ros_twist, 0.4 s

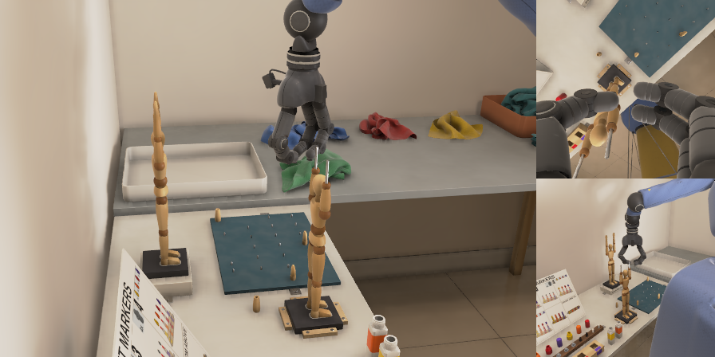R 689 -27 300, 1 0 -100, -41 -91 0, 15, tips 0 -20 159, 15 18 160, -15 18 160. Camera 471 1027 709, 24 -89 -39, -97 -26 2

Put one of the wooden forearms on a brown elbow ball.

twist: {linear: {x: 0.149, y: -0.150, z: -0.112}, angular: {x: 0.00, y: 0.00, z: 0.00}}
gripper: {position: 0.015}
thumb: {thumb_x: 0.000, thumb_y: 0.000, thumb_z: 0.000}
index: {index_x: 0.000, index_y: 0.000, index_z: 0.000}
middle: {middle_x: 0.000, middle_y: 0.000, middle_z: 0.000}
